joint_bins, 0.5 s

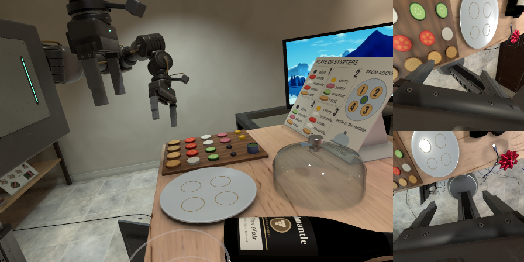R joints 130 1 -87 122 -69 34 -141, 317 8 306, 0 0 -100, 0 -100 0, 110. L joints 79 77 -71 129 -73 23 125, 367 333 159, -3 -52 -85, -36 -79 50, 110. Torso joints 802. Base. Camera 464 -450 349, 0 95 -30, 99 -5 -15

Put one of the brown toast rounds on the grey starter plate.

128 128 128 128 128 128 128 255 198 88 62 142 125 120 122 255 128 128 128 128
